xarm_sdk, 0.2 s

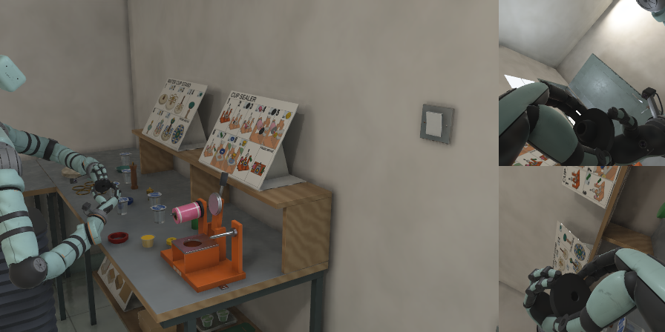R 380 -80 202, -1 86 51, 100 1 0, 54, tips 13 6 105, 18 72 106, 3 72 105. L 380 -67 211, 0 -87 -50, 0 50 -87, 51, tips 14 -6 104, 18 -69 105, 4 -69 105. Base. Camera -50 -1712 731, 51 81 -27, 85 -53 0
right.set_servo_cartesian([379.8, -79.8, 202.4, 0.2, -59.6, -89.6])
right.set_gripper_position(564)
right.move_thumb(12.7, 6.1, 104.9)
right.move_index(17.7, 72.5, 105.6)
right.move_middle(3.4, 71.9, 105.4)
left.set_servo_cartesian([379.6, -66.6, 211.3, -120.0, 0.0, -179.8])
left.set_gripper_position(533)
left.move_thumb(13.6, -6.1, 104.5)
left.move_index(17.5, -69.3, 105.4)
left.move_middle(3.7, -69.1, 104.9)
base.move(0.0, 0.0, 0.0)

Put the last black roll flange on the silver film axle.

right.set_servo_cartesian([379.8, -79.7, 202.4, 0.2, -59.6, -89.7])
right.set_gripper_position(380)
right.move_thumb(13.1, 26.7, 102.8)
right.move_index(17.0, 57.5, 104.3)
right.move_middle(3.2, 62.2, 104.0)
left.set_servo_cartesian([379.8, -66.8, 211.3, -120.1, 0.0, -179.8])
left.set_gripper_position(399)
left.move_thumb(13.4, -10.9, 104.3)
left.move_index(17.5, -66.2, 105.4)
left.move_middle(3.4, -67.1, 104.9)
base.move(0.0, 0.2, 0.0)
